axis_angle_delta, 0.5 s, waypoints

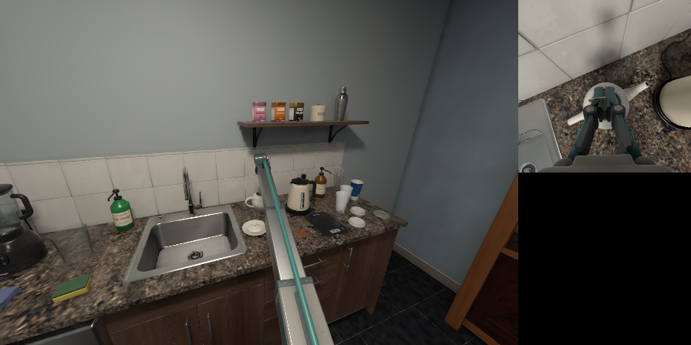R 1104 -250 237, 62 -26 -74, -39 -92 0, 3. Base. Camera 43 139 659, 89 -31 -32, -33 -94 0

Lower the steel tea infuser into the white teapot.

position: -0.1 0.0 -8.6; rotation: -0.36 -0.93 -0.07 0.1; gripper: 0.0
base: 0.0 0.0 0.0
